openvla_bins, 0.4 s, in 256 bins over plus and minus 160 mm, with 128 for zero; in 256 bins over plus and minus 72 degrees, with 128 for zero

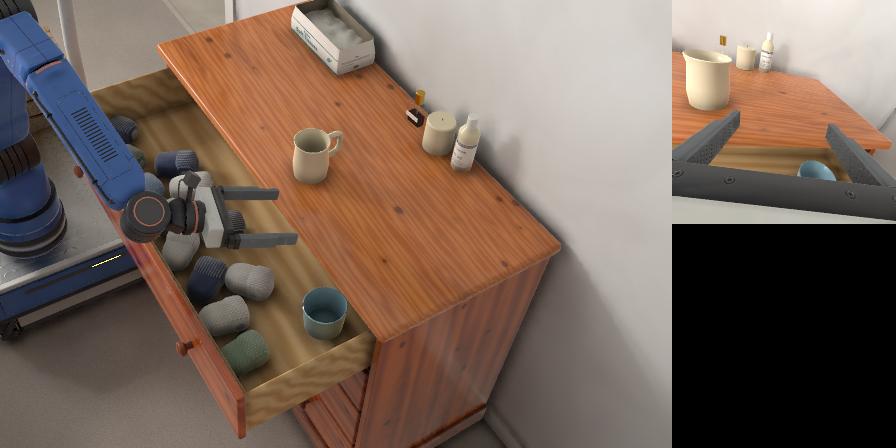R -111 -16 1596, 91 -2 41, 32 66 -69, 128. Camera 1427, 7 -66 -75

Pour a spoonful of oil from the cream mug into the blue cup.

107 60 177 133 150 139 255
